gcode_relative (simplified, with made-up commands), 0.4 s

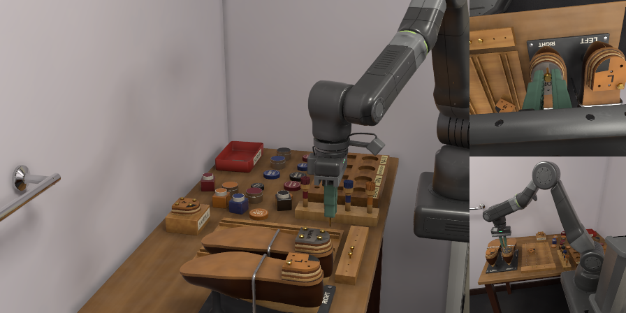R 322 472 223, 0 -1 -100, 0 100 -1, 9. Base. Camera 128 1652 783, 30 -89 -35, -95 -30 -4

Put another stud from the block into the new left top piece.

G91 G1 X14.6 Y100.3 Z-4.1 A0.0 B0.0 C0.0 S0.0
